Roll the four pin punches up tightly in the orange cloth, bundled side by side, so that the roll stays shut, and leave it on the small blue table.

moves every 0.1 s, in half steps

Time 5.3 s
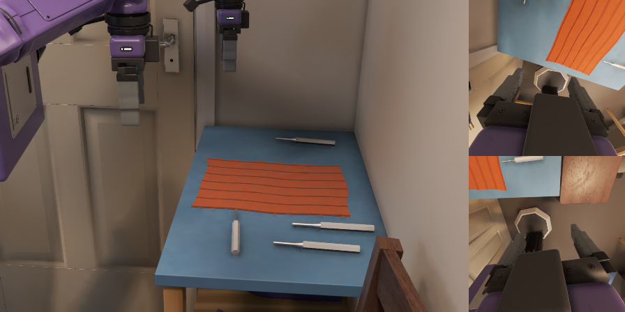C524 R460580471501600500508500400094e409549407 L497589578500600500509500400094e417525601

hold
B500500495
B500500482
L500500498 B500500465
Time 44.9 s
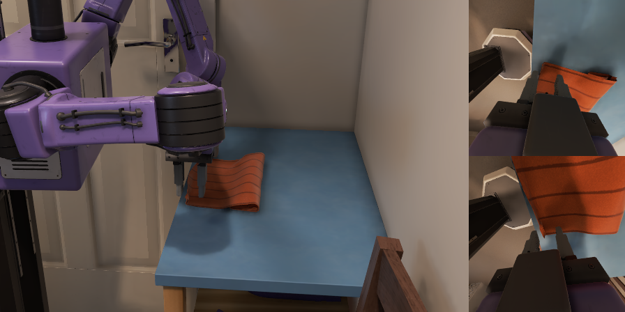C524 R480642518500600500600500490036e485569437 L485642570500600500599500490036e449518599

R572440488500500494500e487476478 L574440500500500492500e483502528
R602458483500500490500e489492478 L604458497498500490500e514514516
R620482481500500488500e496510482 L620484493498500488500e542524503
R606512485500500488500e502522492 L606514491500500490500e558528486
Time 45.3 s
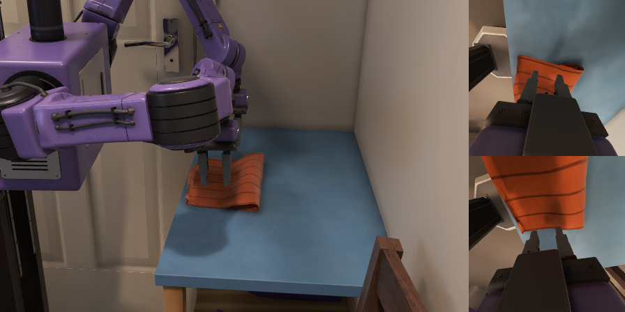C524 R495635516506600500599494490036e484567434 L501636569505600499599495490036e449519602

R580538488e504530496 L580538494500500490500
R546554493500500494500e506536502 L548554497
R526562497e508540506 L526560497
R510556500 L512556498
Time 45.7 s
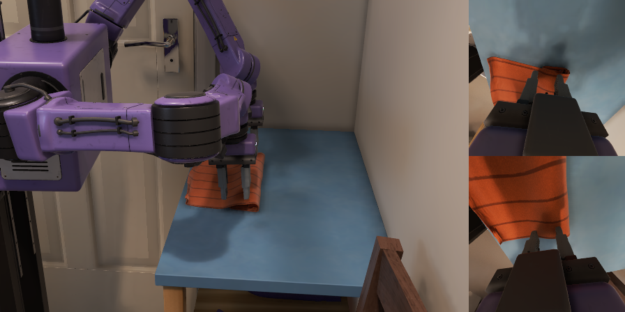C524 R503643515509600499599491490036e485572434 L509644569508600499599491490036e459524599

R506546500 L504544498
R500528500 L502528500
R500514500 L500514500
hold
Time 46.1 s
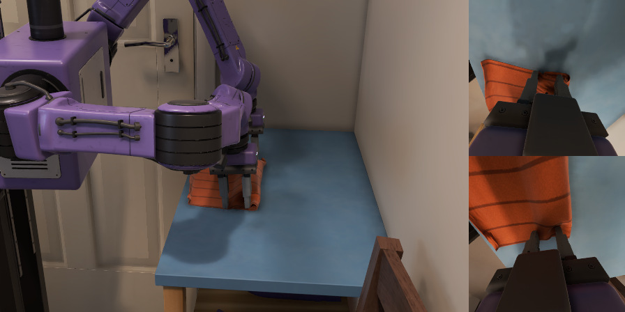C524 R504648515509600500599491490036e485575434 L509648568509600499599491490036e463526597

hold
hold
R506506500500500500490 L506506500500500500490
R510506498500500500490 L510506500500500500490
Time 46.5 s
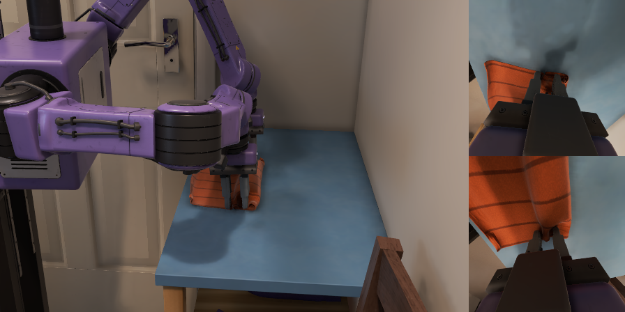C524 R504648515509600500599491490026e485575434 L510648568509600499599491490026e463526596

R514504498500500500490 L514506500500500500490
R512504498500502500490 L512506500500500500490
R510504500500502500491 L508504500500500500492
R504504500498500500492 L504504500500500500492
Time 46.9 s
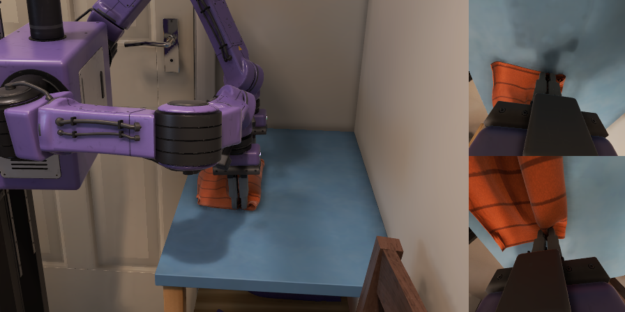C524 R506648515509600500599491490007e485575434 L511648568509600499599491490007e464527596

R502504500 L502504500
hold
R502504500500500500500 L502504500500500500495
hold
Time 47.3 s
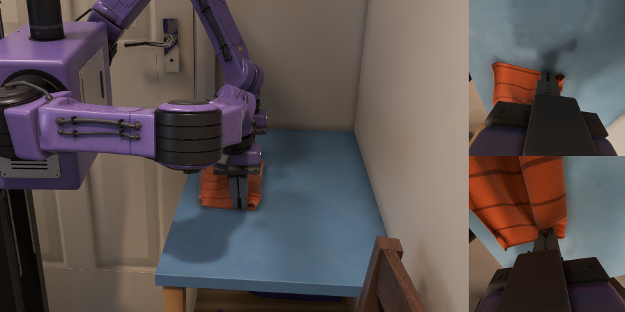C524 R506648515509600499599491490007e485575435 L511648568509600499599491490004e464527596

hold
hold
R502500500
hold
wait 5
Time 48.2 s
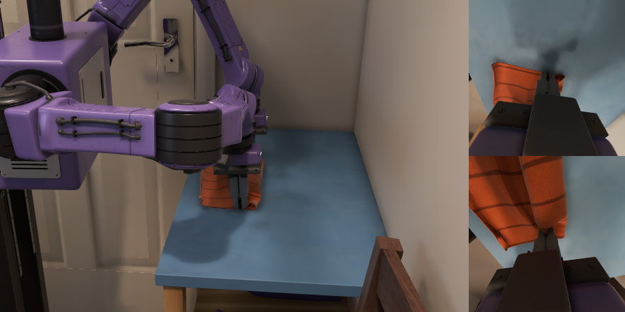C524 R506648515509600499599491490007e485575435 L511648568509600499599491490004e464527596

hold
R502502500500500500534
hold
hold
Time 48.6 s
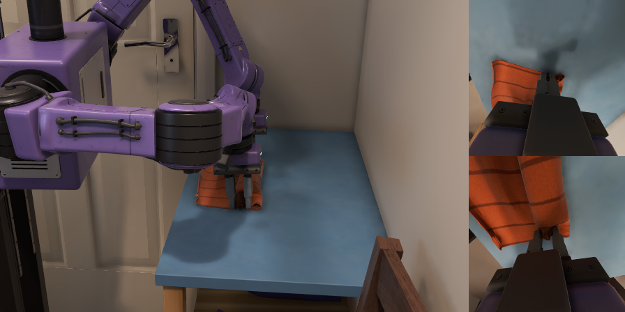C524 R506648515509600499599491490024e485575435 L511648568509600499599491490004e464527596

R500502500
hold
hold
hold
hold
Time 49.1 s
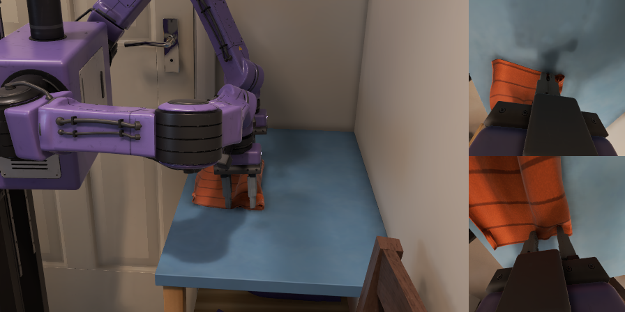C524 R506647515509600499599491490041e485575435 L511648568509600499599491490004e464527596

hold
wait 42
R494494500
R488486500
R486490500
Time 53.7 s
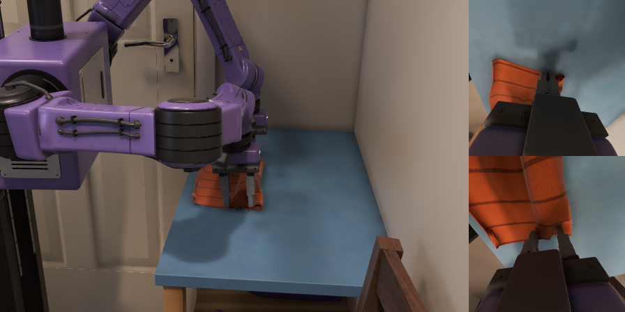C524 R505646515509600499599491490041e485574435 L511648568509600499599491490004e464527596

R490506500
R496518500
hold
hold
